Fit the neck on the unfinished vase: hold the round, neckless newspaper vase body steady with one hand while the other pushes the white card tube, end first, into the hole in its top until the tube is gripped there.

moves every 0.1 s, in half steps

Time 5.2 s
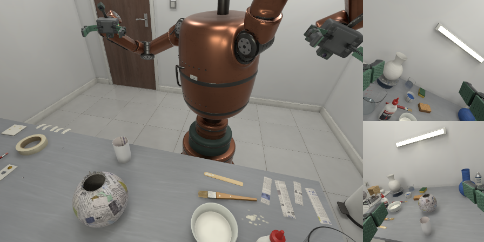C536 R415542459512507401401497488138e439593583 L591530348459507409413467537138e571454390

hold
R503504494503502501500 L489502493499506498500
R508510486506504499495 L473506481498514497500
R513520474512506498500 L450512464498524492500
R517528465517508497494 L430516450496534489500
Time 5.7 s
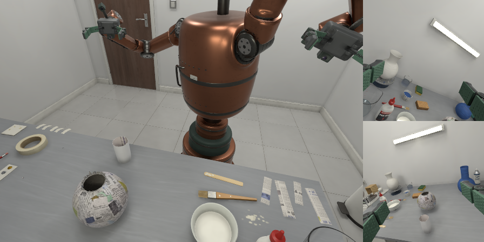C536 R416544456510511401401498490132e439591584 L586531344451507413416470544138e570455389

R519534457521510497500 L414520441497540486500
R522538453523512496496 L407520438494544485500
R524540449525514495500 L404522437494544485500
R526542449525514495496 L404522437496544484500
R526542449525514495500 L404522435496544484500
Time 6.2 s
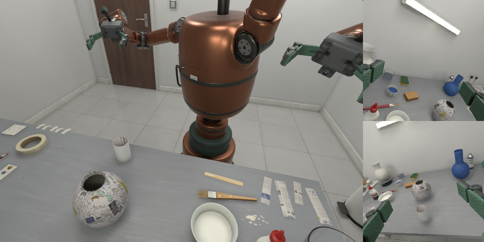C536 R421552446502527404400502499123e433577585 L567535331428511431431480569138e566457385

R524544449525514495496 L404522435495546482500
R524544449526514497500 L404522435493546483500
R524542449526512497497 L406522436494544485500
R524542449526512497500 L406522436496544484500
R524542449527514494496 L406522436496544484500
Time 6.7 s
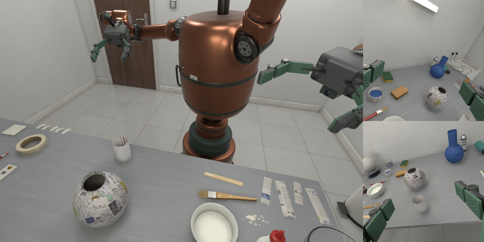C536 R426561435494544410400504509116e424563577 L547540318411517458456490589138e561461379

R525544447528514496500 L403524438495544482500
R525546447528514496496 L402528441494544485500
R526548444526514497500 L399534447494544485500
R527552446525514495497 L396540453494544485500
R527556446523512496500 L390546464496544484500
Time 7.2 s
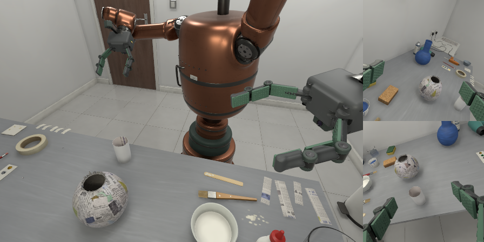C536 R431572424487560421402505520107e415559557 L526547306404527488486497599138e554469369

R527558446523512496500 L385554471494542485500
R527560446523512496500 L382564482494542485500e444558458
R528560448521512497496 L381572494494538485500
R527562450520510498500 L384578506495536487500
R525562451518510499497 L385580517495532487500
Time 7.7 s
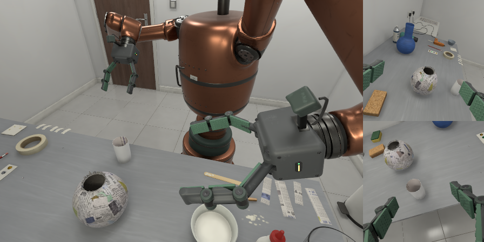C536 R437584412483571432404504528102e411560535 L502561303408536514516500599138e542482360

R524564452517508497500 L388582525496530489500e409568485
R524564452517508497500 L390584530496528489500e396574495
R524566454514508497500 L393586535497526490500e386584502
R524566454514508497496 L395588539497526490500e384592510
R523568455514508497500 L396588540497526490500e385600519
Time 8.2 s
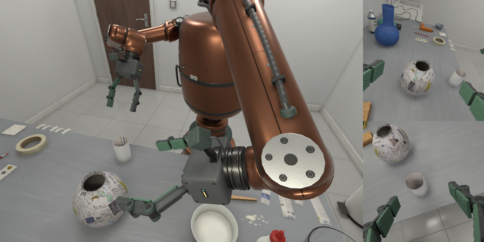C536 R442598402481579442406503534097e413564517 L479578310416544532536501593138e521498358

R523566455515508498500 L396588540496526493500e394604523
R520560459513506499500 L398586539496524493500e406602525
R520552463511506499500 L400584538496524493500e419600527
R516544472509504500500 L414572535499520494500e439586523
R513534479506504499497 L431556528497516495500e455570518
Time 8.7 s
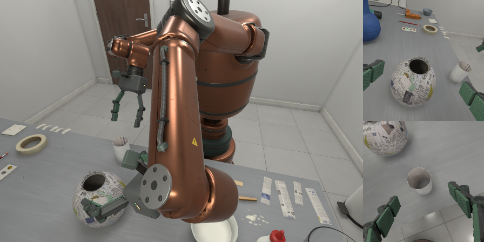C536 R446610395479584450408500538097e417567504 L459595317425549545552500586138e503519363

R508524486504502500497 L457538517e471546514
L478518510499504498500
R503504498
L499500503500500500500
hold
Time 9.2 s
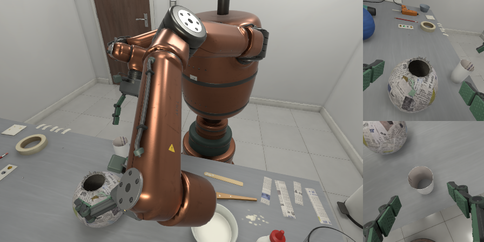C536 R446612393479585451408500539094e418568501 L455599319427550547554500584138e499525364

hold
hold
L500498500
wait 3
R499502498 L500504500
R496522484 L496526500
R493544467500500500494 L490550503e488548500
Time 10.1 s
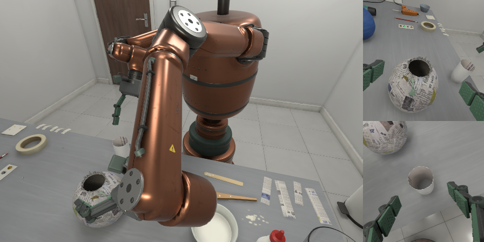C536 R446613392479585451408500539094e418569500 L455600319427550547554500584138e499526364

R489568451 L478566510e481562506
R486578446500500500489 L465568520e473562518
R483578450 L456558527e473550522
R484572456498500501494 L451546532e472540527
R486564462 L453536531e475530528
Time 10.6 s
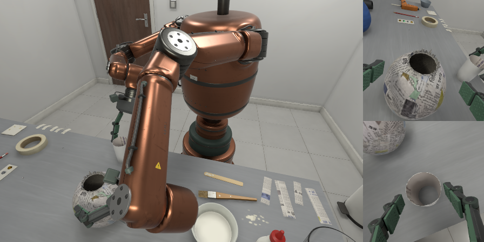C536 R443628382479585452408500539078e423576494 L448612322427550547554500584138e494537367

R487554468 L458530528e476528530
R491534480 L472518520e482520522
L486510512
hold
hold
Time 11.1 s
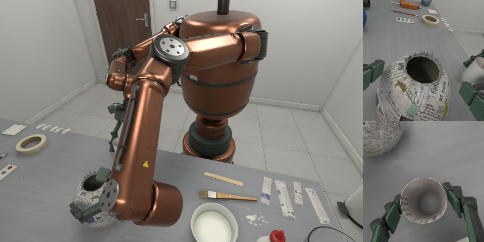C536 R442635378479585451408500539078e425579492 L442617326427550547554500584138e491541371

R500500500
R500500500
R500500500500500500474
hold
hold
L500498500
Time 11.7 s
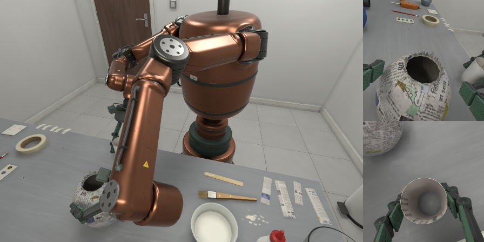C536 R442635378479585451408500539064e425579492 L442617326427550547554500584138e491541371

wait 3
R501498502500500500494
hold
hold
R500500500
hold
hold
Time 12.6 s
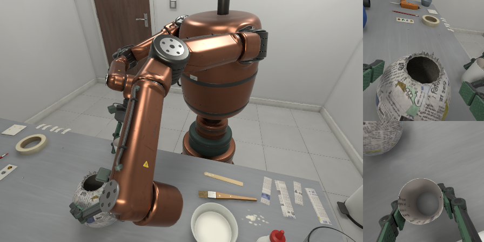C536 R442635378479585451408500539056e425579492 L442617326427550547554500584138e491541371

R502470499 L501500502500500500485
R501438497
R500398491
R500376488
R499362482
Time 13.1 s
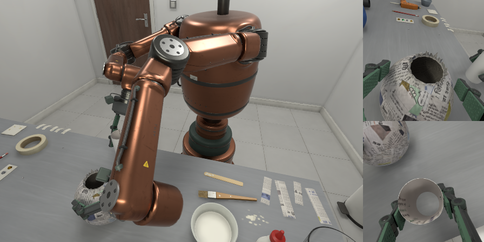C536 R442622377479585451408500539056e424572490 L442617326427550547554500584123e491541371

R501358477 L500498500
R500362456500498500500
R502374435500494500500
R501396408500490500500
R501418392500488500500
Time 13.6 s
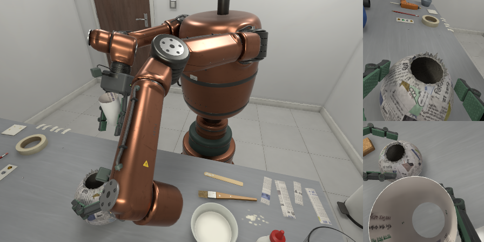C536 R441595367481585451407500537054e426556479 L442616326427550547554500584123e491541371

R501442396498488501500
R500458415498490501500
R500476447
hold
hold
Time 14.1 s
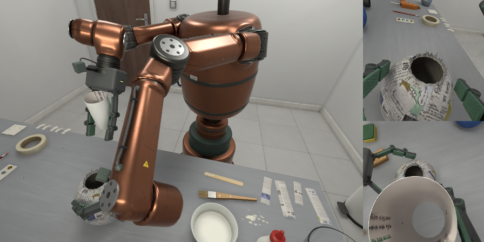C536 R442586351484585450405500531053e435549467 L442616326427550547554500584123e491541371

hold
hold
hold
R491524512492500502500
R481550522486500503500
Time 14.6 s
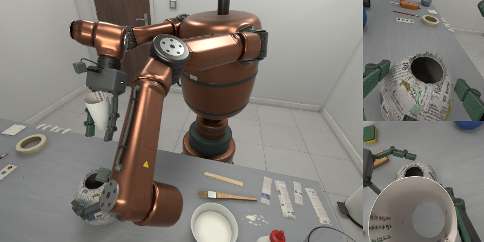C536 R441588351483584448405500531053e434549468 L442616326427550547554500584123e491541371

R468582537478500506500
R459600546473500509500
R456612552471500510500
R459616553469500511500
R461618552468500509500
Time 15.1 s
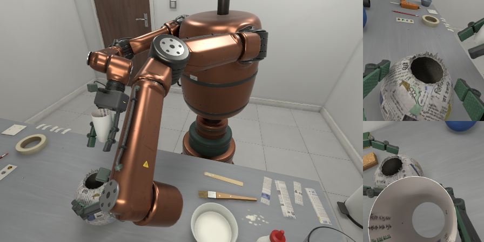C536 R432609360478571433405500531053e424567486 L442616326427550547554500584123e491541371

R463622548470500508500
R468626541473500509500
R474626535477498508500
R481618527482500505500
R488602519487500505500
